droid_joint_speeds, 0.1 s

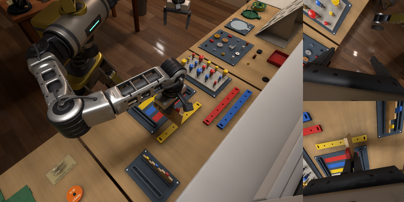R joints 99 40 -96 92 96 -90 77, 486 -189 959, 1 -1 -100, -43 -90 1, 5. L joints 109 73 -99 114 99 -96 -51, 380 330 982, 0 0 -100, -100 3 0, 110. Torso joints 374. Base. Camera 543 -525 1527, -20 52 -83, 95 32 -2

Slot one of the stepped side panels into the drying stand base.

[-0.31, -0.57, 0.18, -0.11, -0.26, 0.06, 0.49, 1.00, -0.08, 0.02, -0.05, 0.05, -0.08, 0.10, 0.02, 0.00, 0.045, 0.000, 0.000, 0.00]
